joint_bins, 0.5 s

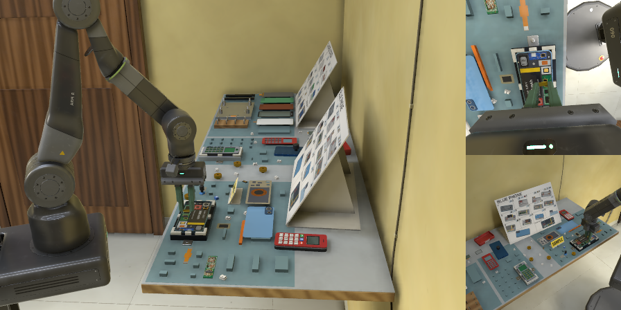R joints -3 24 115 -1 41 114, 391 -53 58, 0 -1 -100, -93 36 0, 17. Torso joints 393. Base. Camera 222 -1244 712, 23 89 -39, 96 -26 -4

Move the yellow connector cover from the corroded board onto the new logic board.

119 132 131 128 120 137 26 128 128 128 128
